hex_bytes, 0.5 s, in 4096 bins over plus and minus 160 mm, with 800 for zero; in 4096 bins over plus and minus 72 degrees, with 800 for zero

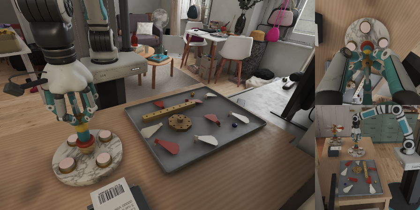R -198 272 345, 0 100 0, 5 0 100, 24, tips 0 -21 144, 18 -6 144, 12 16 144, -12 16 144, -19 -6 144. Base. Camera 431, 2 56 83, 100 -3 0

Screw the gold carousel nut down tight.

8048028097F9801A6FF2D80081C7F27D380A7DE7F17DB7E38127DE7E582480E7E5800800800
